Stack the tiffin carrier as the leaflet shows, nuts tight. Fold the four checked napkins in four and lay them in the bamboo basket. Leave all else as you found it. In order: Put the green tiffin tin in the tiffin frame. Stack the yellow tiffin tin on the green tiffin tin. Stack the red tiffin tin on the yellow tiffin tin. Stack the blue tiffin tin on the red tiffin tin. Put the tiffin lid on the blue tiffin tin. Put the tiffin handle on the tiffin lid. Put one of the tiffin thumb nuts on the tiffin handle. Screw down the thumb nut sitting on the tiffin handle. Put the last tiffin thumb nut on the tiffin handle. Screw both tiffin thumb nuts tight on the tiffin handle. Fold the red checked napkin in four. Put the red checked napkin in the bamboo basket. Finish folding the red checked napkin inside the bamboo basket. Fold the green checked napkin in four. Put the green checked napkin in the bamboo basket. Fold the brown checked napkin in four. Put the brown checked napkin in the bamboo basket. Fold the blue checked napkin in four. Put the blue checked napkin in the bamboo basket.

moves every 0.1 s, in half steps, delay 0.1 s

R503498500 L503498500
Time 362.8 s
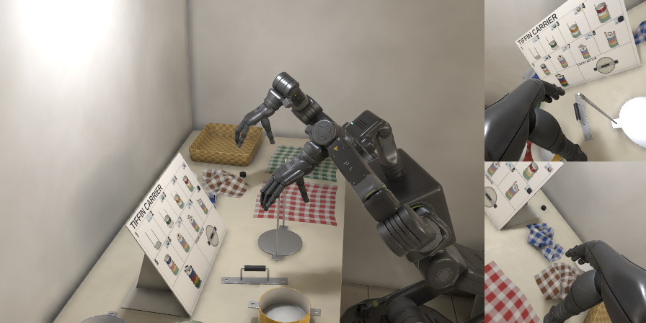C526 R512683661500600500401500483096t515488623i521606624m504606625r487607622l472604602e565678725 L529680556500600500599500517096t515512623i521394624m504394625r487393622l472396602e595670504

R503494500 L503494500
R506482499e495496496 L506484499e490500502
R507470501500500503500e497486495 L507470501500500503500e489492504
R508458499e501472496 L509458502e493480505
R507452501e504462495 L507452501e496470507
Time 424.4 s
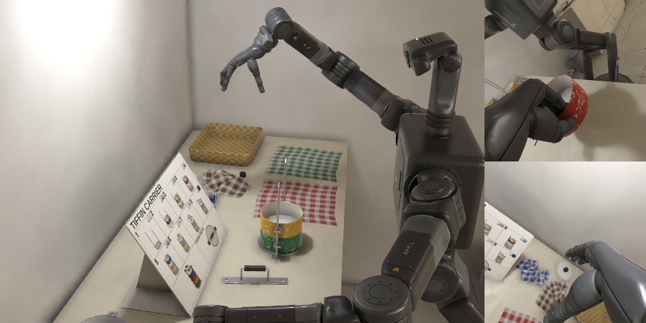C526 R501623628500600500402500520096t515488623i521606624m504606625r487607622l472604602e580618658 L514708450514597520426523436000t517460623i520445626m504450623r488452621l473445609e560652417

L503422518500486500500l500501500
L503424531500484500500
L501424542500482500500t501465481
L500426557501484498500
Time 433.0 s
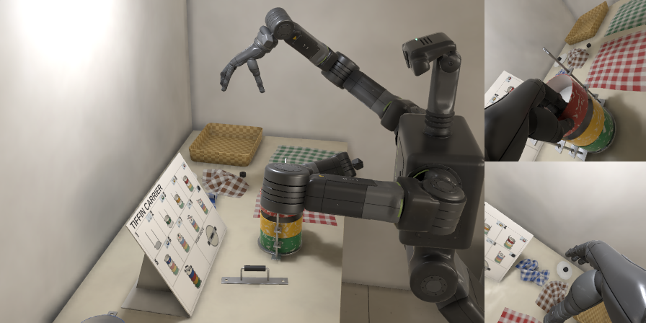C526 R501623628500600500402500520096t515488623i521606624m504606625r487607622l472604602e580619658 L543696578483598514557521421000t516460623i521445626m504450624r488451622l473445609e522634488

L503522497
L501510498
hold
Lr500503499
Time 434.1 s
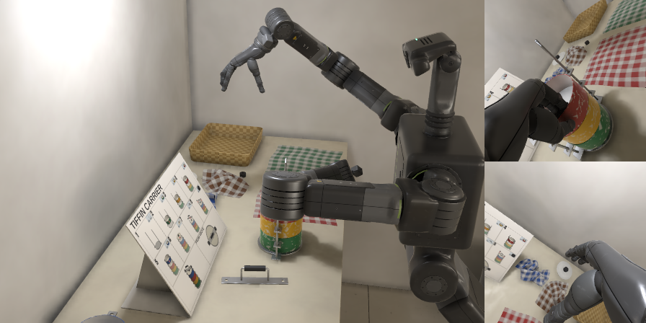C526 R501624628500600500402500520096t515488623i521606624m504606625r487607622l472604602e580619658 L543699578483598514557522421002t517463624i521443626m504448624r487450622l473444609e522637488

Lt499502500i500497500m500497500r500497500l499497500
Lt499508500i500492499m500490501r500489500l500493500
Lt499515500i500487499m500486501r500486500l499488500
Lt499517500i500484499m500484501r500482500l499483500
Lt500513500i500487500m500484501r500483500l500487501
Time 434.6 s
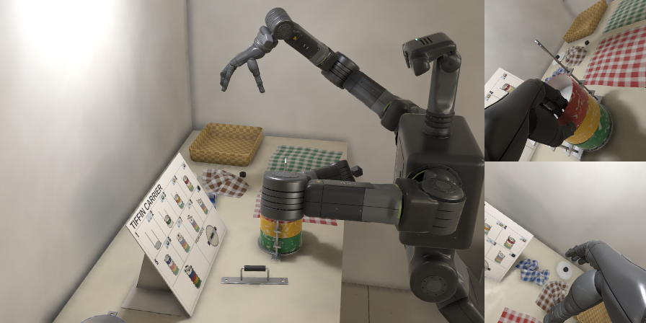C526 R501624628500600500402500520096t515488623i521606624m504606625r487607622l472604602e580619658 L543699578483598514557522421023t515473624i521433625m504437625r487438622l473435609e522637488

Lr500488499l500489500
hold
hold
Lm500499500r500499500
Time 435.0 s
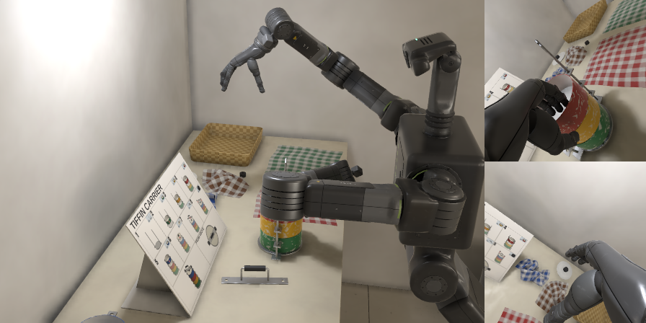C526 R501624628500600500402500520096t515488623i521606624m504606625r487607622l472604602e580619658 L543699578483597514557522421045t515483624i521423625m504423625r487423621l473421609e522637488

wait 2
L503478497
L503454497e504460495
L501426498e508440494
L501408498e511430483
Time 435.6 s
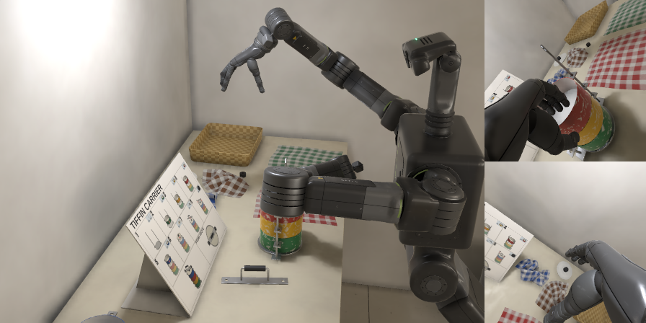C526 R501623628500600500402500520096t515488623i521606624m504606625r487607622l472604602e580618658 L543692578483597515557522421045t515483624i521423625m504423625r487423621l473421609e522631487

L501398498e512428479
L498396496e516428474
L490402490
L477410481
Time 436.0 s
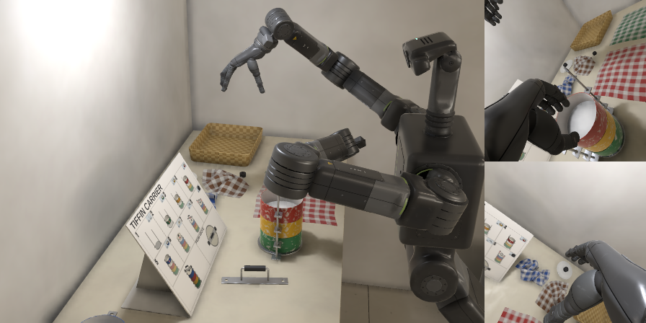C526 R501624629500600500402500520096t515488623i521606624m504606625r487607622l472604602e580618658 L542673578483597515557522421045t515483624i521423625m504423625r487423621l473421609e526617483

L454424468
L434440454
L428464443500498500500
L434486438500496500500e515512419
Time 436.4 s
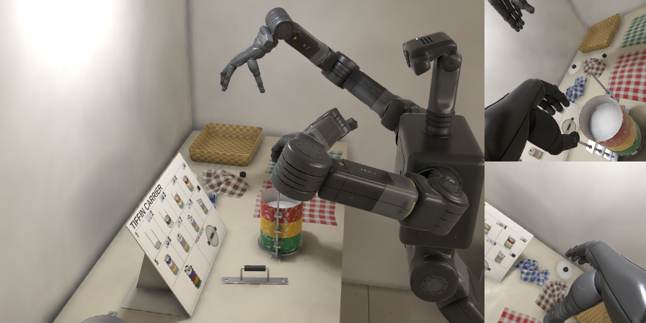C526 R501624628500600500402500520096t515488623i521606624m504606625r487607622l472604602e580618658 L531661570483598514557522421045t515483624i521423625m504423625r487423621l473421609e529614468

L444500433500494500500e518516421
L447506429500494500500e522520420
L449510420500494500500e527526416
L449512414502494501500
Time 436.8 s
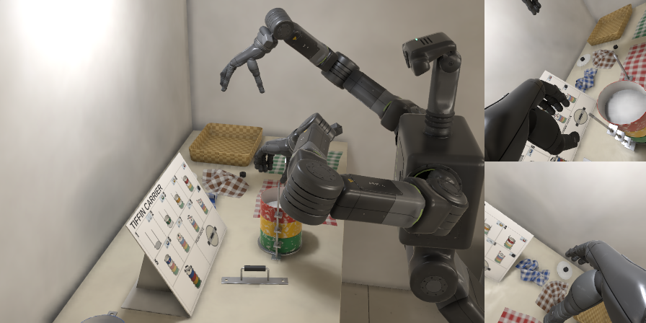C526 R501624628500600500402500520096t515488623i521606624m504606625r487607622l472604602e580619658 L520662557483598514560522423045t515483624i521423625m504423625r487423621l473421609e533618452

L451514408502492501500
L455516406500492500500
L454518405500492500500
L454520405499494502500e554532425
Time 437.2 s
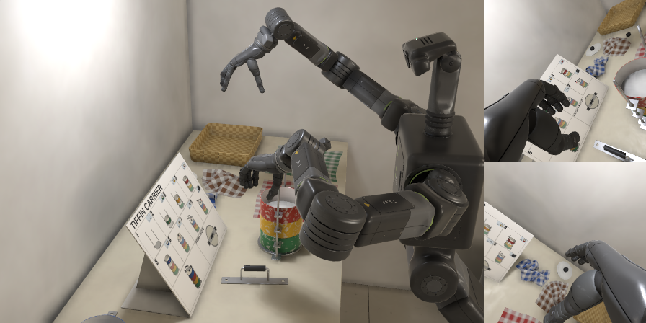C526 R501623628500600500402500520096t515488623i521606624m504606625r487607622l472604602e580619658 L510665539482597514564522426045t515483624i521423625m504423625r487423621l473421609e541626435

L452520404499494502500e557530430
L454520405500492500500e557526440
L452522407500492500500
L451524411500494500500
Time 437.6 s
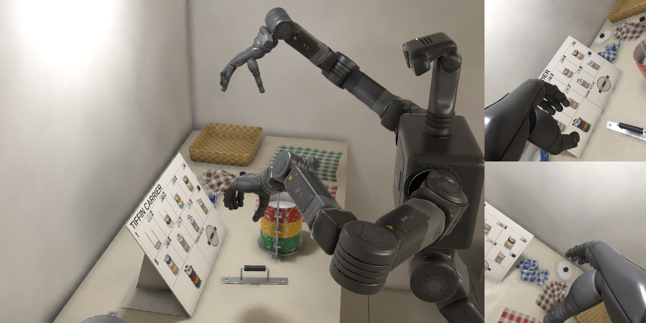C526 R501623628500600500402500520096t515488623i521606624m504606625r487607622l472604602e580619658 L501670520481597513567522430045t515483624i521423625m504423625r487423621l473421609e552631422

L447524413499494502500
L445524419500492500500
L443524428500492500500
L439524435500492500500
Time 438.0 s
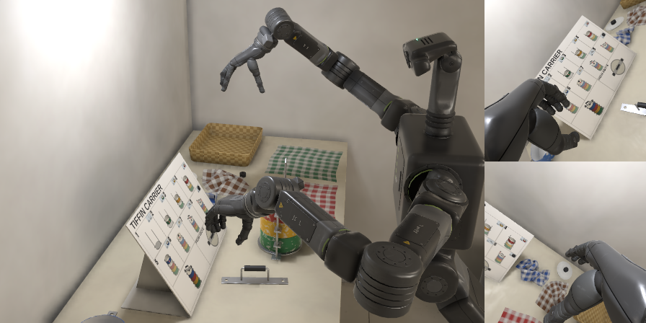C526 R501623628500600500402500520096t515488623i521606624m504606625r487607622l472604602e580619658 L490675504481597512571522433045t515483624i521423625m504423625r487423621l473421609e560636416

L434524438499492502500
L429524442499490502500e494504501
L423526442500490503500e485500509
L418528443502490501500
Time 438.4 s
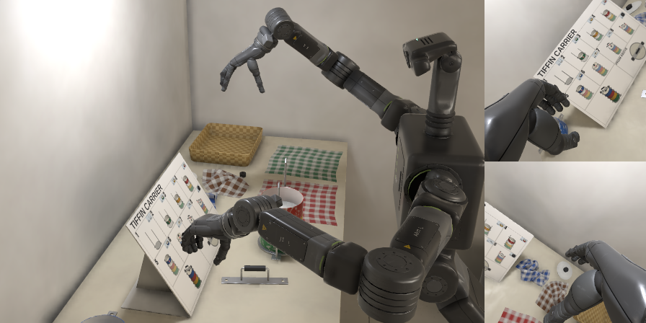C526 R501623628500600500402500520096t515488623i521606624m504606625r487607622l472604602e580619658 L475680492479597511574523437045t515483624i521423625m504423625r487423621l473421609e559637417

L416530444502490501500
L415530446499490502500
L415532449499490502500
L416536452499490502500
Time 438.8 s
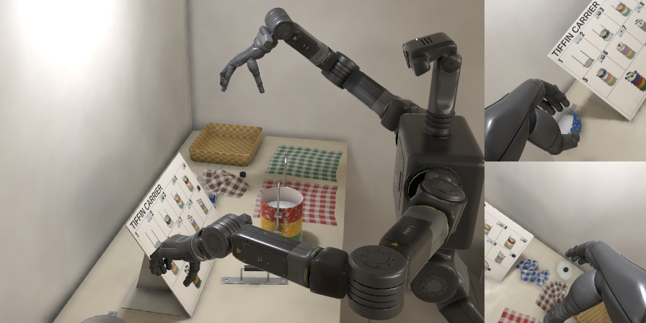C526 R501623628500600500402500520096t515488623i521606624m504606625r487607622l472604602e580619658 L458687481479597510578523442045t515483624i521423625m504423625r487423621l473421609e553639421

L419540457500490503500
L424542464500490503500
L430546471500488503500
L437552479500490500500
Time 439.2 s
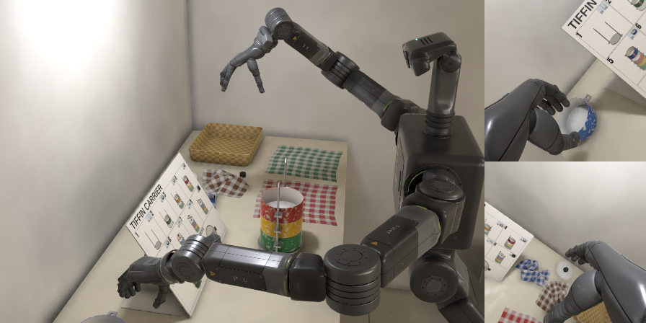C526 R501623628500600500402500520096t515488623i521606624m504606625r487607622l472604602e580619658 L443696473477597508582524448045t515483624i521423625m504423625r487423621l473421609e545644428

L445562491500492500500e458532551
L453572500
L468564507
L481550508
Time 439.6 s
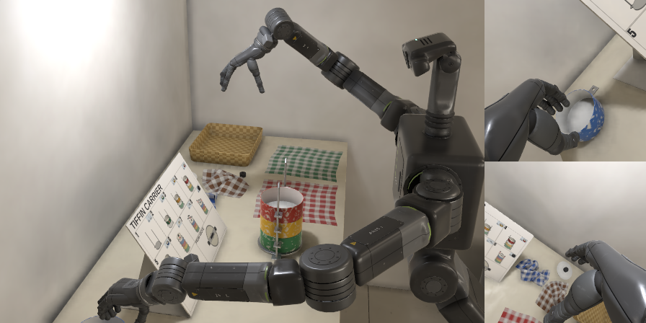C526 R501624628500600500402500520096t515488623i521606624m504606625r487607622l472604602e580619658 L433709472478597508584523450045t515483624i521423625m504423625r487423621l473421609e537652438

L491524505
L499508502499500502500
hold
hold
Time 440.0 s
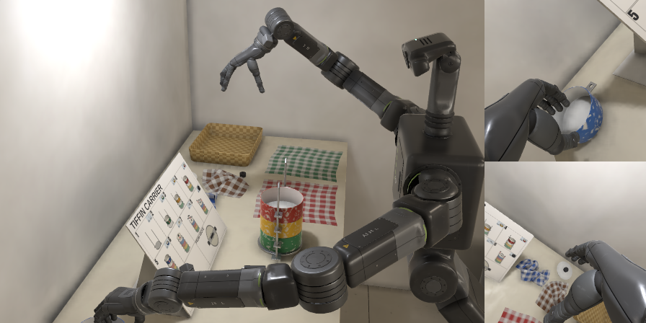C526 R501623628500600500402500520096t515488623i521606624m504606625r487607622l472604602e580619658 L431713473477597507583523450045t515483624i521423625m504423625r487423621l473421609e536654440

hold
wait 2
L502496504
hold
hold
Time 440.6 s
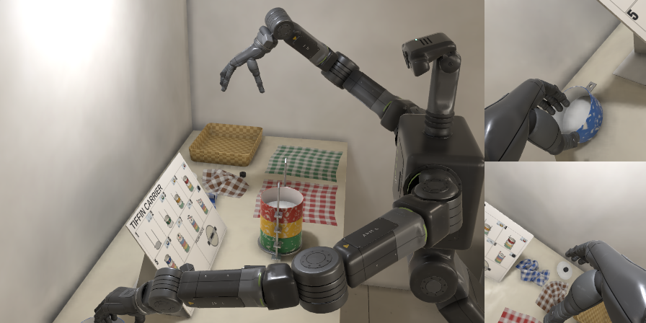C526 R501623628500600500402500520096t515488623i521606624m504606625r487607622l472604602e580619658 L431712473477597507584523450045t515483624i521423625m504423625r487423621l473421609e536654441

L503496500
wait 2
L502508501
L502520501
L502536501
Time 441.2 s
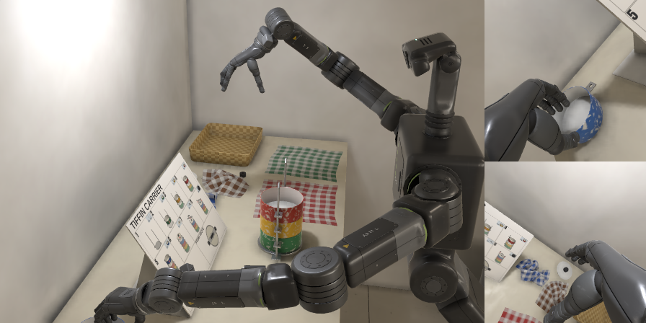C526 R501623628500600500402500520096t515488623i521606624m504606625r487607622l472604602e580619658 L431714473477597507584523450045t515483624i521423625m504423625r487423621l473421609e536655441

L503542500
L504548501
L503546500
L502538501
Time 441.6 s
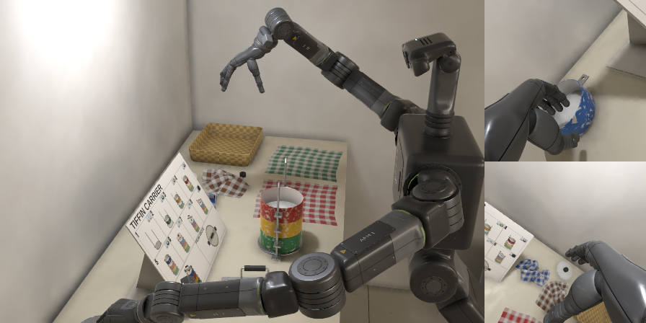C526 R501623628500600500402500520096t515488623i521606624m504606625r487607622l472604602e580619658 L431723473477597507584523450045t515483624i521423625m504423625r487423621l473421609e535661444

L502526501
L502512501
L503502500
hold
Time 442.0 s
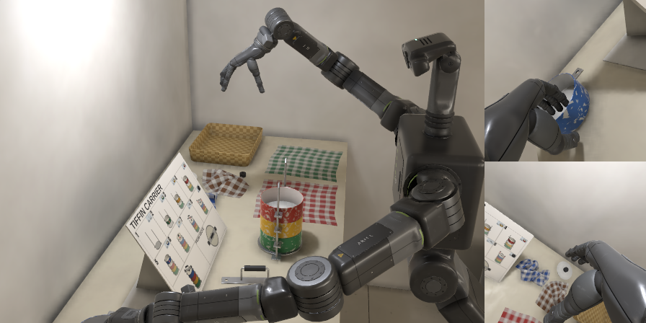C526 R501623628500600500402500520096t515488623i521606624m504606625r487607622l472604602e580619658 L431727473477597507584524450045t515483624i521423625m504423625r487423621l473421609e535664445

hold
hold
Lt500495500i500505500m500505500r500505500l500505500
hold
Li500505500m500505500r500505500l500505500
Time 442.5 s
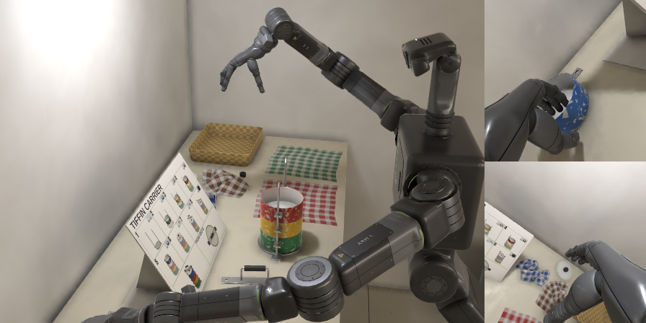C526 R501623628500600500402500520096t515488623i521606624m504606625r487607622l472604602e580619658 L431727473477597507584523450038t515480624i521427625m504427625r487426621l473425609e535664445

Lt500496500i500505500m500505500r500505500l500505500
Li500505500m500505500r500505500l500505500
Lt500497500i500505500m500505500r500505500l500505500
Lt499497500i500505500m500505500r500505500l500505500
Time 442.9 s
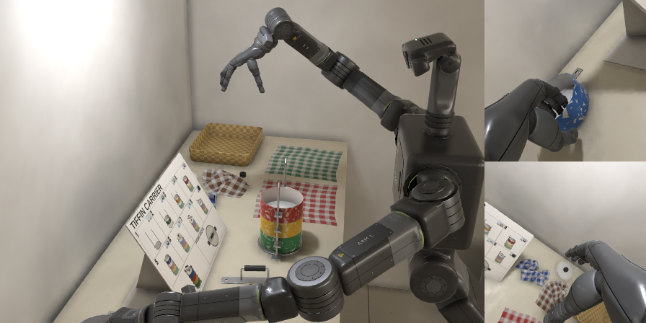C526 R501623628500600500402500520096t515488623i521606624m504606625r487607622l472604602e580619658 L431727473477597507584523450029t516476624i521432625m504432625r487432621l473430609e535664445

Lt499497500i500505500m500505500r500505500l500505500
Lt500496500i500505500m500505500r500505500l500505500
Lt500496500i500505500m500505500r500505500l500505500
Lt500496500i500505500m500505500r500505500l500505500
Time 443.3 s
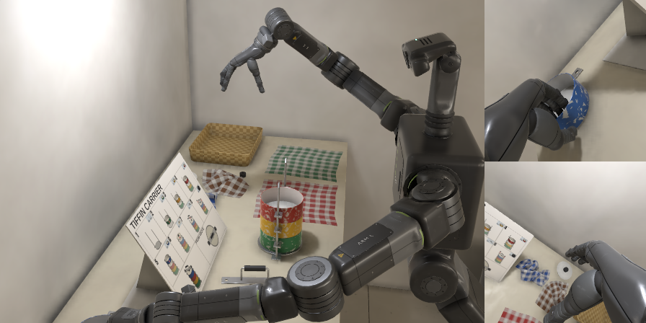C526 R501623628500600500402500520096t515488623i521606624m504606625r487607622l472604602e580619658 L431727473477597507584523450019t515472624i521438625m504438626r487438621l473436609e535664445

Lt500496500i500505500m500505500r500505500l500505500
Lt500496500i500505500m500506500r500505500l500505500
Lt500496500i500505500m500506500r500505500l500505500
Lt500496500i500506500m500506500r500505500l500505500
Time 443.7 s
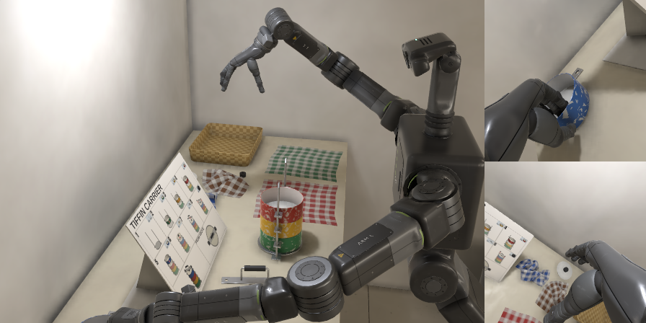C526 R501623628500600500402500520096t515488623i521606624m504606625r487607622l472604602e580619658 L431727473477597507584523450008t515468624i521444626m504445626r487444622l473442609e535664445

Lt500496500i500506500r500505500l500505500
Lt500495500
Lt500499500i499502499r500503500l500501500
Lt501485495i499510496m500504498r500505500l500501500
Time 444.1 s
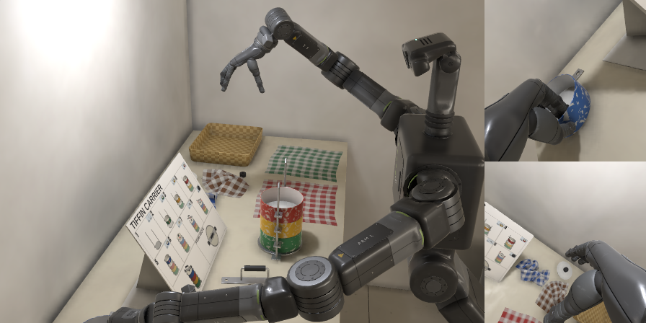C526 R501623628500600500402500520096t515488623i521606624m504606625r487607622l472604602e580619658 L431727473477597507584523450003t515466625i521447626m504449626r487449622l472446610e535664445

Lt503470487i498517492m501508496r500504500l500502499
Lt505462479i498521489m501510494l501503499
Lr502506497
Lt504463480i497522489m501509495r502507497
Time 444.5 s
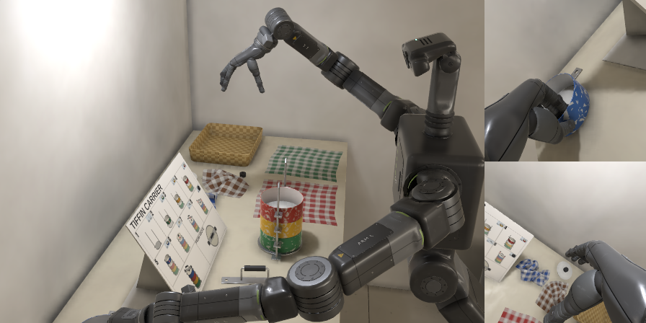C526 R501623628500600500402500520096t515488623i521606624m504606625r487607622l472604602e580619658 L431727473477597507584523450000t516462623i521448625m504452624r487452622l473447609e535664445

Lt503465481i498523489l500502499
Lr501505497
Li498524488l499501500
hold
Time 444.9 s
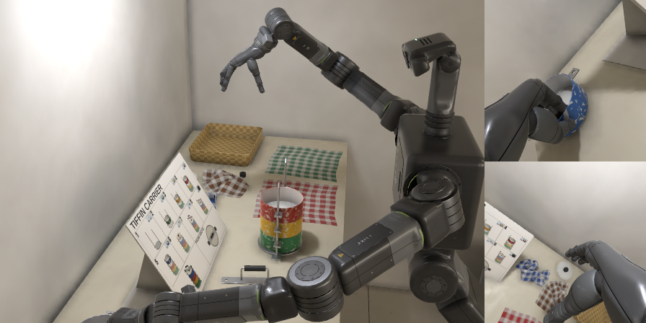C526 R501623628500600500402500520096t515488623i521606624m504606625r487607622l472604602e580619658 L431728473477597507584523450000t517462623i520449626m504453624r488454621l473449608e535664445

hold
L506476499
L511454499i498523488r500503498e506464474
L521428496e515444456
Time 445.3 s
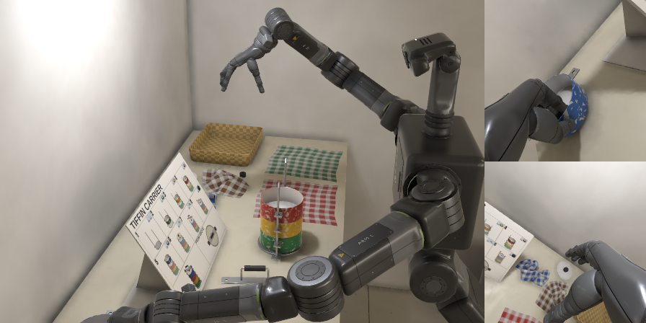C526 R500623628500600500402500520096t515488623i521606624m504606625r487607622l472604602e580619658 L432724473477597507584523450000t517462623i521449626m504453624r488453621l473449609e536661443

L531418497e521438450
L539416496e527442448
L545422495e535444448
L553430495
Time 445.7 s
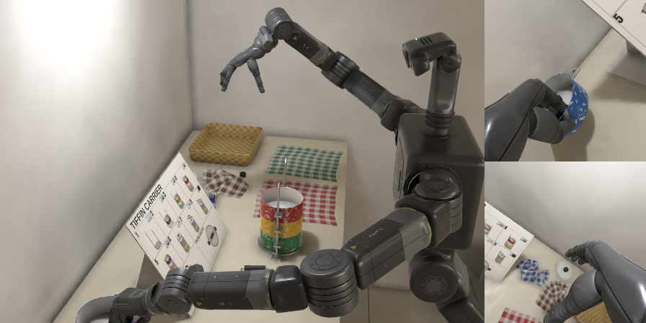C526 R501623628500600500402500520096t515488623i521606624m504606625r487607622l472604602e580618658 L439709472477597507584523450000t517462624i521449626m504453624r488453621l473449609e541649433

L563434495
L572436494t501464481r501504498
L576438495
L581440499
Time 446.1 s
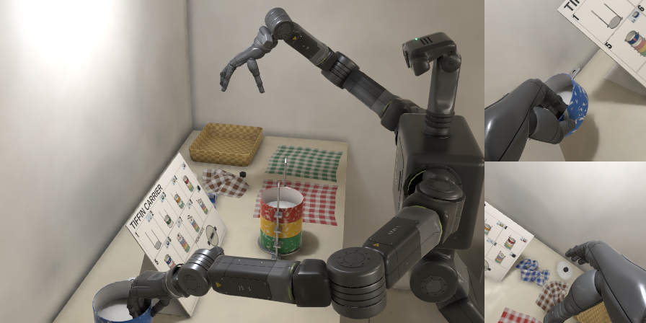C526 R501623628500600500402500520096t515488623i521606624m504606625r487607622l472604602e580618658 L452697471477597507584524450000t517462624i521449626m504453624r488453621l473449609e552641422

L582444500
L581446502
L579448505
L576450511501502498500
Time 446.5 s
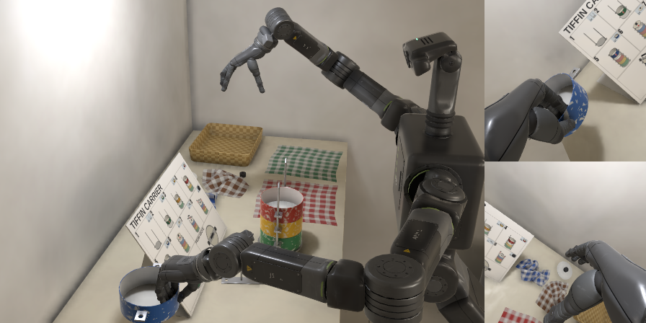C526 R501623628500600500402500520096t515488623i521606624m504606625r487607622l472604602e580618658 L467687471477597507584524451000t517462624i521449626m504453624r488453621l473449609e564640413

L573450515501504498500
L569450523
L568450530498504499500
L566450539498506499500
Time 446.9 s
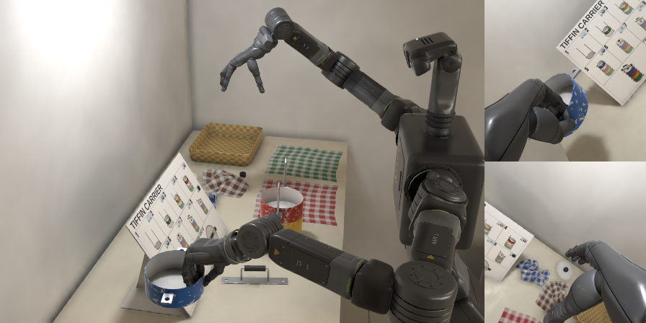C526 R501623628500600500402500520096t515488623i521606624m504606625r487607622l472604602e580618658 L481678475478597508583523449000t517462624i521449626m504453624r488453621l473449609e572640409

L564452548500506500500t500464481i498522489m500508496l500501500
L564452555500506500500
L563454559500504500500
L560456562500504500500
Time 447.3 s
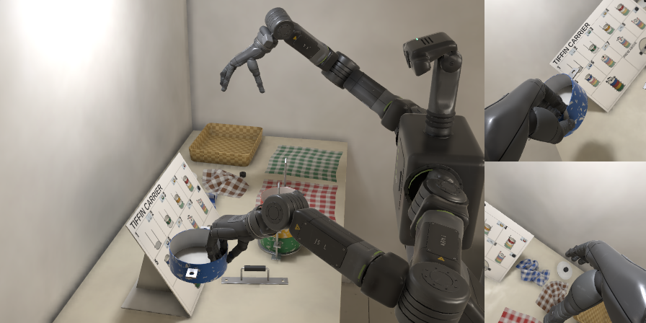C526 R501623628500600500402500520096t515488623i521606624m504606625r487607622l472604602e580618658 L493669485478597508581523446000t516462624i520449626m502453624r488453621l473449609e574639409

L559460567500506500500t500465481i498523488l499501500
L558462571500506500500e476476514
L557466572500506500500e470468517
L555470571e465466521
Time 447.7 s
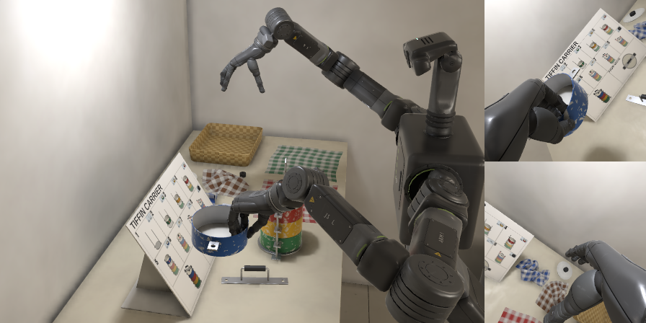C526 R501623628500600500402500520096t515488623i521606624m504606625r487607622l472604602e580618658 L504662498478597509579523443000t516462624i521449626m503453624r488453621l473449609e570635411

L554476570498504499500i497522489l499502499e458474523
L552478569500504500500e456472529
L549484566501506498500e457468534
L547484569
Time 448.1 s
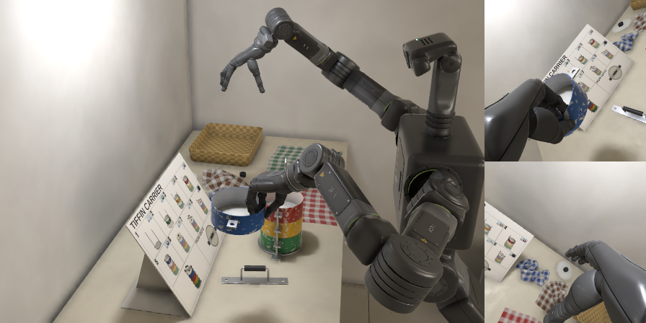C526 R501623628500600500402500520096t515488623i521606624m504606625r487607622l472604602e580619658 L515658513480597509577522441000t517462624i521449626m503454624r488453621l473450609e561629416

L545488571500504500500
L544488575500504500500t498465480m502508495
L544488579500504500500
L539488581500504500500e442450574
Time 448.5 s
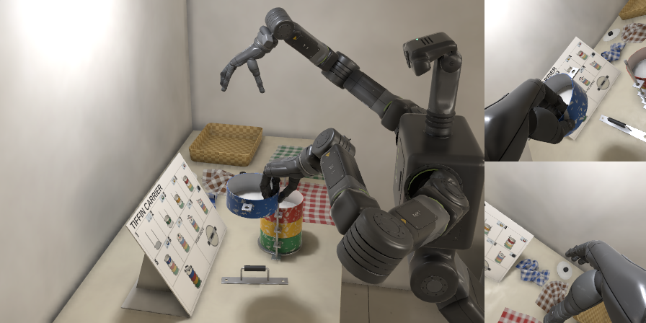C526 R501623628500600500402500520096t515488623i521606624m504606625r487607622l472604602e580619658 L523657526480598510576521439000t516462624i521449626m506453624r488453621l473450609e550621427

L539490581502504501500e449448582
L538490583502504501500m499507496r501503499l499501500
L538492583
L537492582500504500500
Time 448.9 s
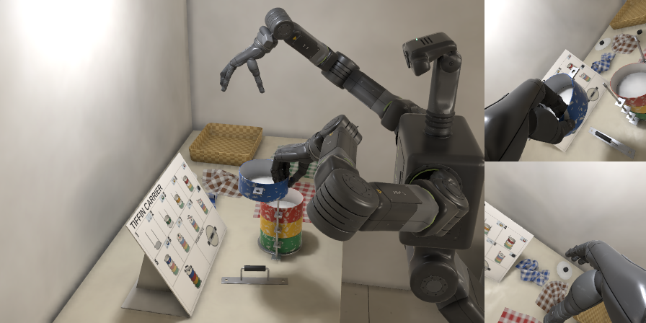C526 R501624628500600500402500520096t515488623i521606624m504606625r487607622l472604602e580619658 L530655542480598510575522437000t517462624i522449626m507453624r488453621l473449609e540612444

L538494583
L537496582500504500500e475464603
L537496582e480466603
L535496580t498465481m498508495l500502499e487470601
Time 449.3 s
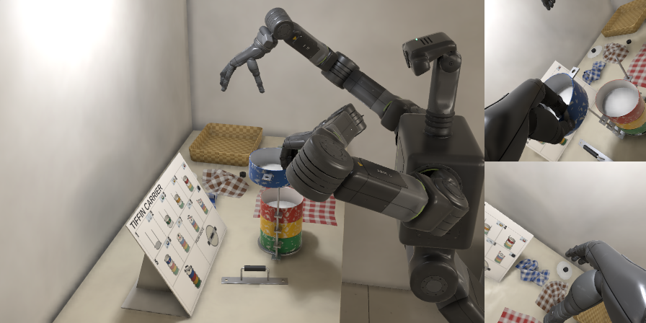C526 R501624628500600500402500520096t515488623i521606624m504606625r487607622l472604602e580618658 L536655559481598510573521435000t517462624i522449626m507453624r488453621l473449609e534604464

L535498580e492476605
L534502582e498482604
L531502579e503486598
L525502564
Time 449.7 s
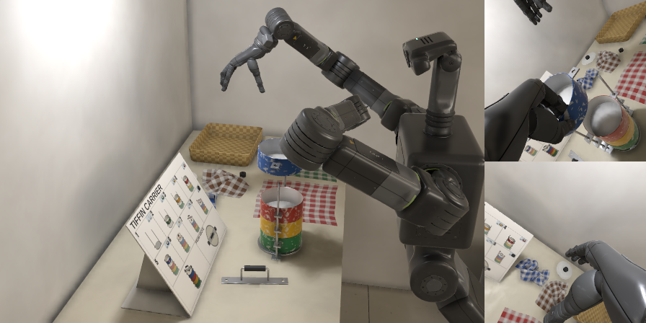C526 R501624629500600500402500520096t515488623i521606624m504606625r487607622l472604602e580619658 L543656575481598510573521435000t517462624i522449626m506453624r488453621l473450609e533601485

L517500545
L509498520
L506498505
hold
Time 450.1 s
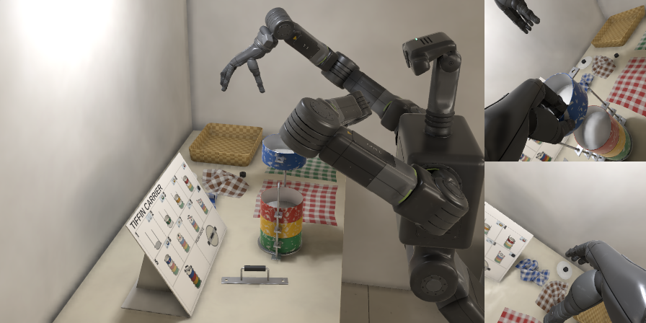C526 R501624628500600500402500520096t515488623i521606624m504606625r487607622l472604602e580618658 L545656582481598510573521435000t517462624i522449626m506453624r488453621l473450609e534600492

hold
hold
hold
hold
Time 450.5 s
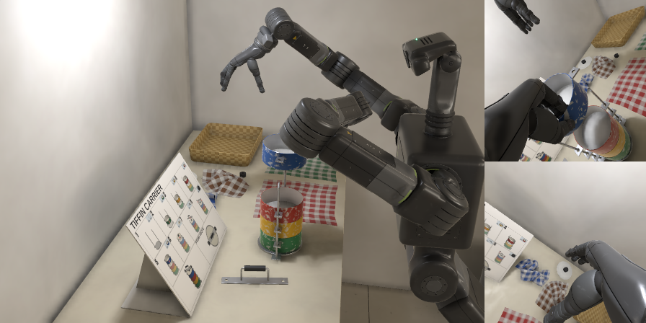C526 R501624628500600500402500520096t515488623i521606624m504606625r487607622l472604602e580619658 L545656582481598510573521435000t517462624i522449626m506453624r488453621l473450609e534600492

L502498494
L501498493
hold
hold
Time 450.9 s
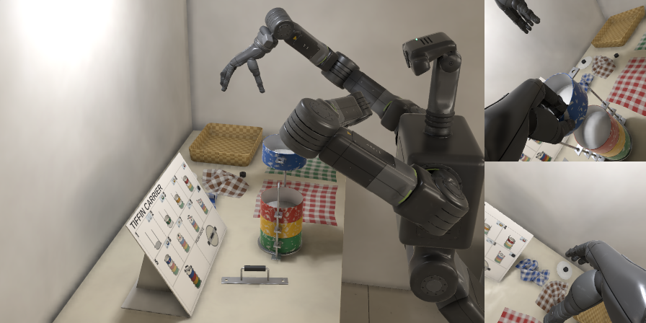C526 R501624628500600500402500520096t515488623i521606624m504606625r487607622l472604602e580619658 L545656581481598510573521435000t517462624i522449626m506453624r488453621l473450609e534600491

hold
L502504501498498499500
L502510501497496497500
L500520503495492493500
L499526504495490493500
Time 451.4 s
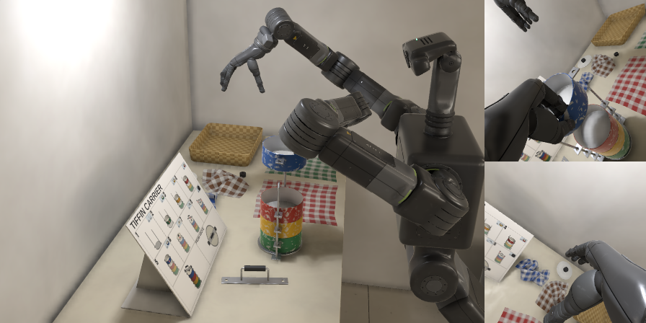C526 R501624628500600500402500520096t515488623i521606624m504606625r487607622l472604602e580619658 L545658582482598509575519436000t517462624i522449626m506453624r488453621l473450609e533601494

L500532503497492495500
L503532500498496496500
L503532497
L503534497
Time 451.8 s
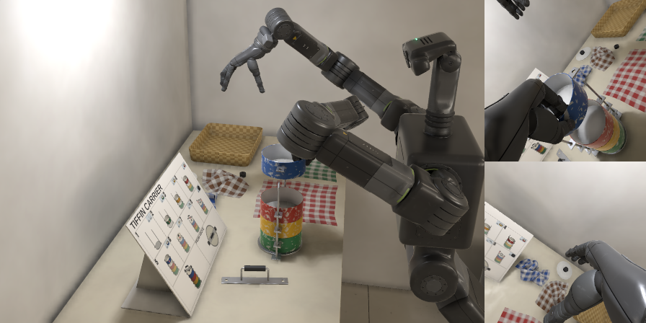C526 R501624629500600500402500520096t515488623i521606624m504606625r487607622l472604602e580619658 L545664583486599505578514440000t517462624i522449626m506453624r488453621l473450609e532604497

L503528497
L501518498t497465481m499509495r500504498l500501500e499504507
L501508498
hold
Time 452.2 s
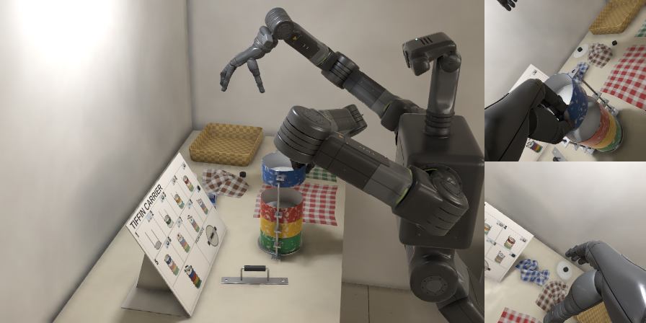C526 R501624628500600500402500520096t515488623i521606624m504606625r487607622l472604602e580619658 L544670583487599505578514439000t517462624i522449626m507453624r488453621l474449609e531606498

L503498497i497521489m498510494r501505498l500502499
hold
hold
L501500496t497465481m501506496l500501500
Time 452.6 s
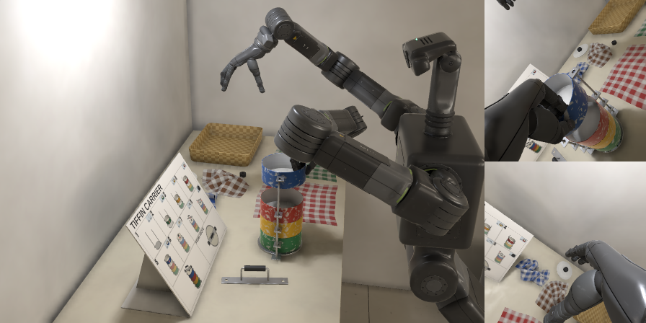C526 R501624628500600500402500520096t515488623i521606624m504606625r487607622l472604602e580619658 L545670583486599505578514439000t516462624i521449626m503454624r487454622l473450609e531606498

L503504497
L503510497
L503514497
L501514496
